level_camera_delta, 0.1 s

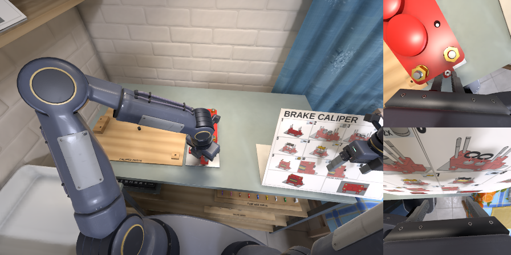R 494 495 240, -1 100 0, 100 1 -8, 92. L 47 571 330, 10 99 12, 77 0 -64, 21. Base. Head 12 50. Camera 1462, 0 77 64, 100 0 0

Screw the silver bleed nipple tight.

R500500500 L504500498501441500500 B500500500
